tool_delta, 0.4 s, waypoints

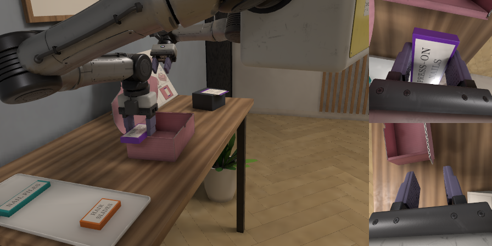R -105 204 1213, -20 69 -69, -96 0 28, 40. L -139 303 809, 0 100 -1, 96 -1 -30, 53. Base. Camera 1207, -2 34 94, 100 5 0

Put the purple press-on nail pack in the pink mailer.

R500500500 L659498511500501499490 B500500500
